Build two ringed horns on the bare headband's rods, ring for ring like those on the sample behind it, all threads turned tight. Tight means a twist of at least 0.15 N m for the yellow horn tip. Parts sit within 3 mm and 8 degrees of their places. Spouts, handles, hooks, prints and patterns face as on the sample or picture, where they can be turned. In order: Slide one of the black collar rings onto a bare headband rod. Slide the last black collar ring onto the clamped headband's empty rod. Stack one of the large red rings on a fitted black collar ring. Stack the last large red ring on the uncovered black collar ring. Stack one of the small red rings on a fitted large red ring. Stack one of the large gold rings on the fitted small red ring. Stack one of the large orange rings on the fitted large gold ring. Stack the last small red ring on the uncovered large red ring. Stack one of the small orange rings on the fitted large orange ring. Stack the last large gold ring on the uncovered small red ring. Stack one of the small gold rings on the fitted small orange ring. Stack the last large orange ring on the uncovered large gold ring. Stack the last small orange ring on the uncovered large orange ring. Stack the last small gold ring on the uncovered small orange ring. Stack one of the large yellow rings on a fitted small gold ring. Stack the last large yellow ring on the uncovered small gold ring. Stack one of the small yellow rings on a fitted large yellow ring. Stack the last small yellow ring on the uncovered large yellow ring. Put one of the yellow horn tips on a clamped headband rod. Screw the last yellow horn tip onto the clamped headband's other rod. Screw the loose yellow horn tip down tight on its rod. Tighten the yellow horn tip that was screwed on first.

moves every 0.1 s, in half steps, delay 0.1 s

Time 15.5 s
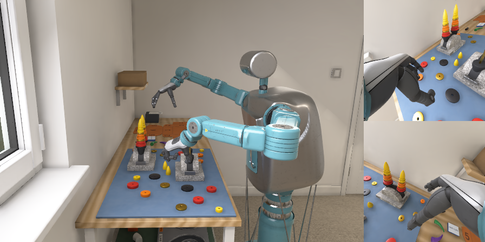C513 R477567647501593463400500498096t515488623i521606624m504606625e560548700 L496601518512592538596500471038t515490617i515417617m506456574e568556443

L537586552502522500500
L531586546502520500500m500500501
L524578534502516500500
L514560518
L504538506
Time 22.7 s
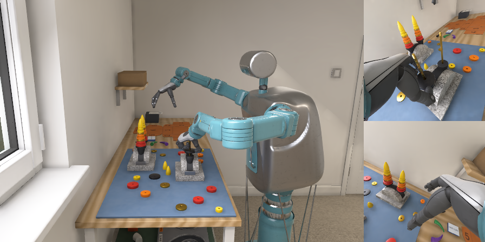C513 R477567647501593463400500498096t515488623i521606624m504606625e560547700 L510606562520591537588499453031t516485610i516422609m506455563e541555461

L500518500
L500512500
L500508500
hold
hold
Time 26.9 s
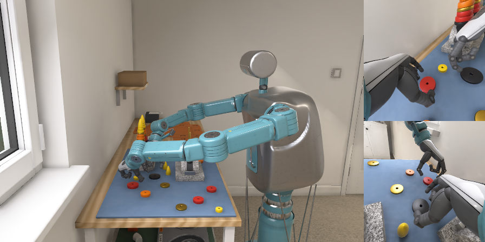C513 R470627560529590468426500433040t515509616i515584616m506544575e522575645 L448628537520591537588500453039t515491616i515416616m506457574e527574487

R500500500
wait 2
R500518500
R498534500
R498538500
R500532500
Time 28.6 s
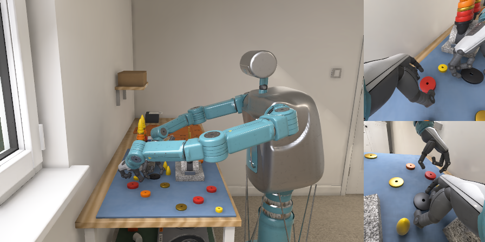C513 R470636560529590469426501433035t516512612i515581612m506544575e523580643 L448628537520591537588500453039t515491616i515416616m506457574e527574487

R502506498t501504496i501496497
R502504498t500501502i500499501m500500499
Rt499502503i500497501m500500498
Rt499504502i500494500m500500497
R502502500t500505501m500500497
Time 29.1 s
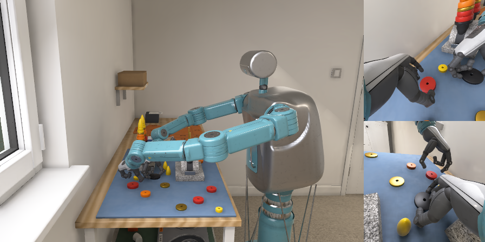C513 R470637560528591469426500433032t516515609i516579610m506544573e523581642 L448628537520591537588500453039t515491616i515416616m506457574e527574487

R502488500t500505500m500500497
R502468502m500500497e494476512 L500500500
R508436506500502500500t500505499m500500497e492456528
R520414512500504500500m500500497e495444544
R532404518500506500500m500500497e499438556
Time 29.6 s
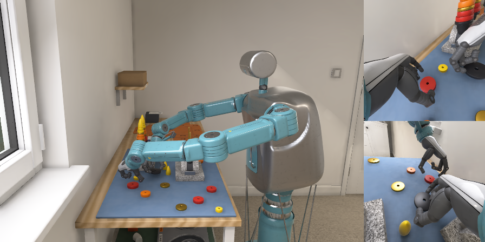C513 R471628560528591469425500433031t515515610i516578610m506544569e522576645 L448628536520591537588500453039t515491616i515416616m506457574e527574487

R540402524500506498500e505436560
R544404527500508498500m500500497
R544402527500508500500
R546402527500506500500
R544404527500506498500m500501498
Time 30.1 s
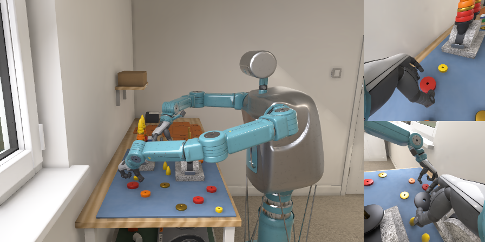C513 R482603567525591467421499439031t515515610i516578610m506544565e524560660 L448628537520591537588500453039t515491616i515416616m506457574e527574487

R544404527500508498500e522442538
R546406527500508498500e526440538
R558418533500506498500
R570436541500506498500
R579464549500506500500
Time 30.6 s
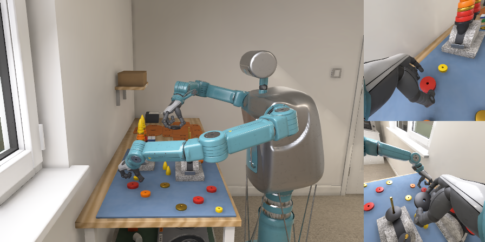C513 R495579574524591465417500444031t515515610i516578610m506545563e530546671 L448628536520591537588500453039t515491616i515416616m506457574e527574487

R581490549500506500500
R560516535
R532528518
R510524506
hold
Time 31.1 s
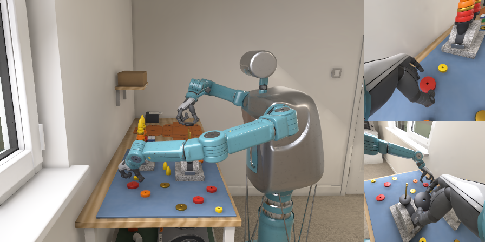C513 R510580583522591464415500447031t515515610i516578610m506545563e539545684 L448628537520591537588500453039t515491616i515416616m506457574e527574487

R500504500
R500502500
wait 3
L500502500
R500502500 L500504500
R500504500 L500504500
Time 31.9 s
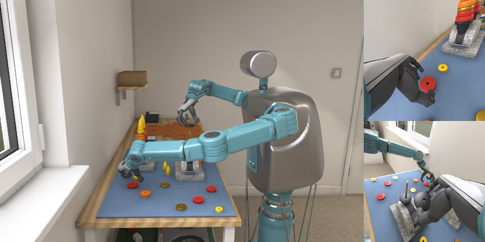C513 R510581583523591464415500447031t515515610i516578610m506545563e539546684 L448628536520591537588500453039t515491616i515416616m506457574e527574487

R500508500 L500504500
R500508500500502500500 L500504500
R500508500 L500504500
R500510500 L500504500
R500514500 L500504500
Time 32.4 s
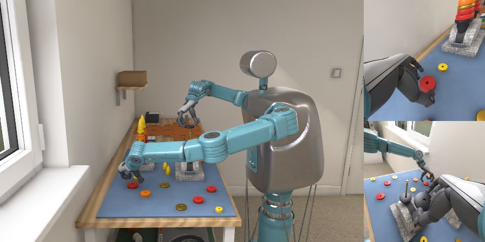C513 R510582583522591464415500447031t515515610i516578610m506545563e539547684 L448629536520591537588500453039t515491616i515416616m506457574e527575487

R500522500e500504500 L500504500
R500532500e500508502 L500504500
R500548500e498518500 L500504500
R500564500 L500506500
R500576500 L498512502
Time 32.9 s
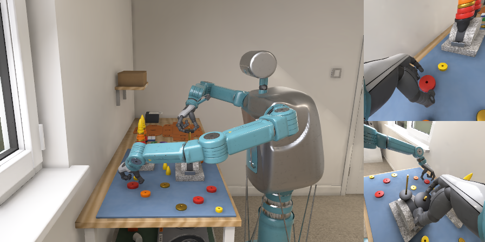C513 R510590583522591464415500448031t515515610i516578610m506545563e539549684 L448630536520591537588500453039t515491616i515416616m506457574e527575487

R500580502 L500520502
R500564502 L500522502
R500544500 L498518500
R500526500 L500514500
R500518500 L500514500
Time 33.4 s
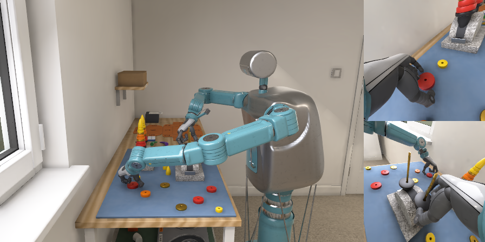C513 R510607583522590464415500448031t515515610i516578610m506545563e538559685 L448634537520591537588500453039t515491616i515416616m506457574e527578490

R500512500 L500510498
R500508500 L500510500
R498506500
L502510500
hold
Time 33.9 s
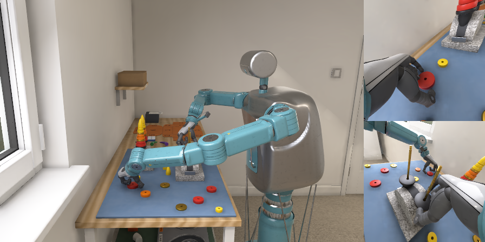C513 R510610583522591464415500448031t515515610i516578610m506545563e538561684 L448635537520591537588500453039t516491615i516416616m506457574e527578491

R500500500
Li499500501
Rt500503500i500498500 Lt499495493i500505493
R498500500500498500500t500499500i500499500 L502510502
Rt500499502i500501502 L502510502500498500500t500495493i501505493
Rt499499502i500502503 L502504504t501496496i501504497
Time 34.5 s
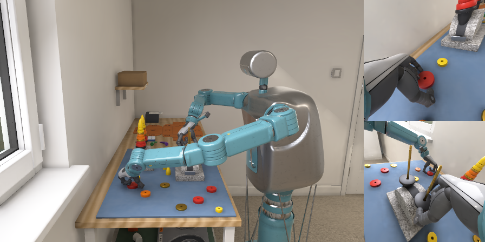C513 R510610583522591464415500447032t516515610i516578610m506545563e538561684 L448636537520591537588500453033t516487610i515420611m506457574e527579491

R496496508t499499504i500502504 L502502502t501495498i501505499
R488490520t499499504i500502504 Lt500495499i500504499
R483484544500498500500t501498503i500502504m500500501e528482530 L500502500t500499500i500501499
R483482570500494500500t501498501i500502502m500499505e545480545 Lt500497500i500503499m500500499
R493488590500490500500t501498501i500502501m500500506 L500494500t500495499i501505498m500500497
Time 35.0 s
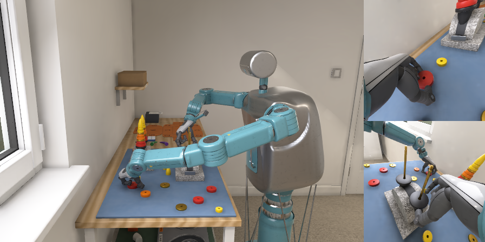C513 R508608588523591464416500446036t515512615i515582615m506545563e541559687 L448637537519591537589500454028t516483607i516424608m506457574e527579490

R509500598500484500500t500498500m500500506 L500478500t500494499i501506498
R523508598500480500500m500500506 L508452504500502500500t500493498i501507498m500500497e502468474
R529510598500478500500t499499500m500499505 L526430510500506500500m500500497e509454454
R525514598500476500500 L546422519500508500500m500500497e517450440
R517520598502472500500m500500502 L562424525500512498500m500500497e521454442
